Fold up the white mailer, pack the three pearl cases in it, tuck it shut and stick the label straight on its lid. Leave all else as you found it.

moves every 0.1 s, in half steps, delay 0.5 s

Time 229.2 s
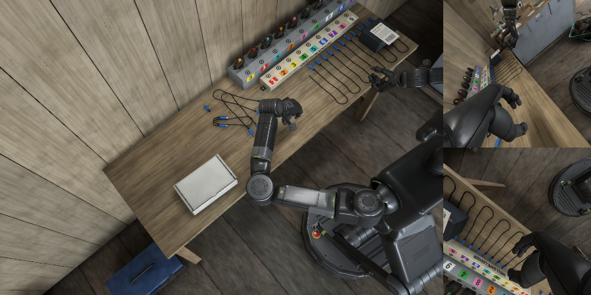C567 R633832474438526574517596480030t515524624i523569625m506570625r490540566l478539559e729791437 L543834422500600500421500439037t515479625i523428625m506427625r490460566l478461560e506790332

B500450499
B500454499
B501458499
B500462499
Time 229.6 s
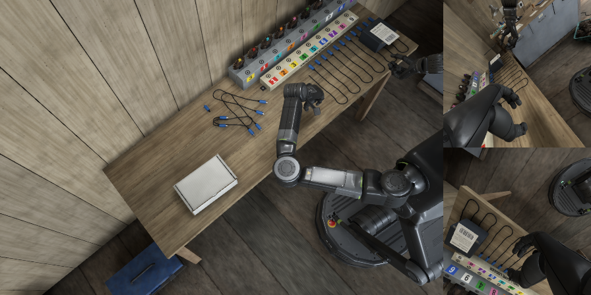C567 R656832488438526574517596480030t515524624i523569625m506570625r490540566l478539559e751791452 L565834437500600500420500439037t515479625i523428625m506427625r490460566l478461560e528790347

B500467499
B500472499
B500478499
B500483500
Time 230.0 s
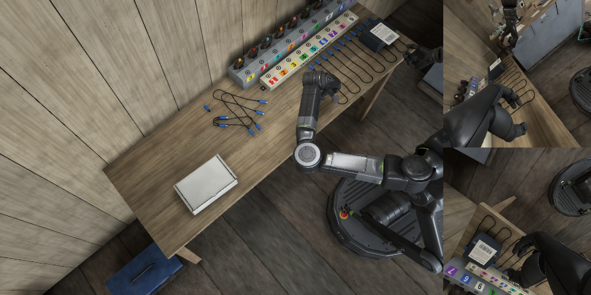C567 R673832499439526574516596480030t515524624i523569625m506570625r490540566l478539559e769791463 L583834448500600500420500440037t515479625i523428625m506427625r490460566l478461560e546790359

B500488500
B500493500
hold
hold
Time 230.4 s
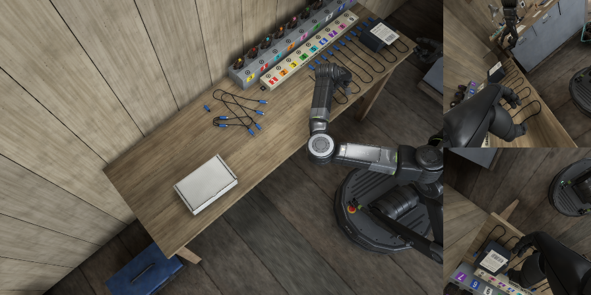C567 R685832506439526575516596479030t515524624i523569625m506570625r490540566l478539559e781791470 L594834455500600500420499440037t515479625i523428625m506427625r490460566l478461560e557790367

hold
hold
hold
R481528515
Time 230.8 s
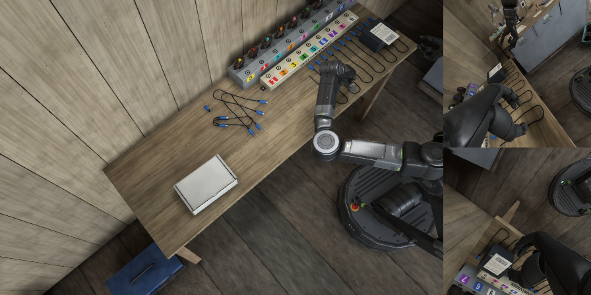C567 R688832508439526575516596479030t515524624i523569625m506570625r490540566l478539559e786791473 L598834458500600500420500440037t515479625i523428625m506427625r490460566l478461560e562790370

R461558531500498500500
R446576541
R447570545
R445556549
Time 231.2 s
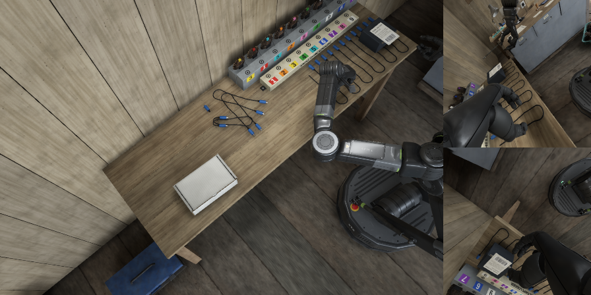C567 R688832508439526575517596480030t515524624i523569625m506570625r490540566l478539559e786791473 L597834457500600500420500440037t515479625i523428625m506427625r490460566l478461560e562790370

R445542557501498502500
R448524557
R456512551
R471500531
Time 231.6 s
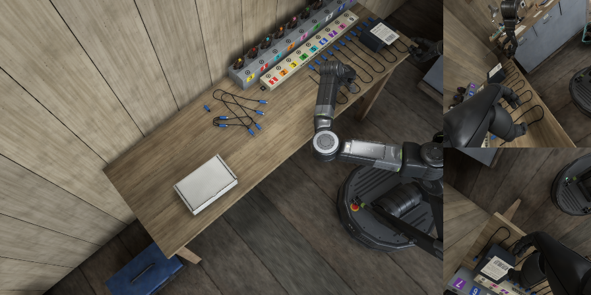C567 R681842514438526574517596479030t515524624i523569625m506570625r490540566l478539559e780796476 L597834458500600500420500440037t515479625i523428625m506427625r490460566l478461560e562790370

hold
hold
hold
R502498499
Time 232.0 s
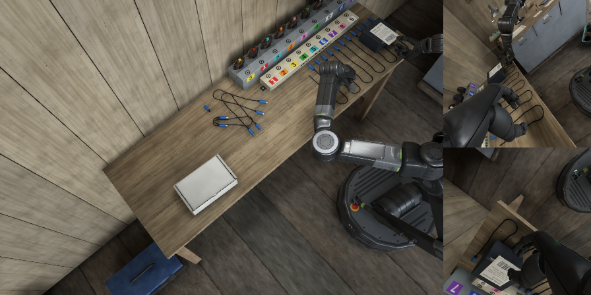C567 R671850525438526574516597480030t515524624i523569625m506570625r490540566l478539559e770802480 L597834458500600500420500440037t515479625i523428625m506427625r490460566l478461560e562790370

Rt500505500i500496500m500495500
R498498501
R497498500t500505500i500496500m500494500
R497498500t500505500i500496500m500495500
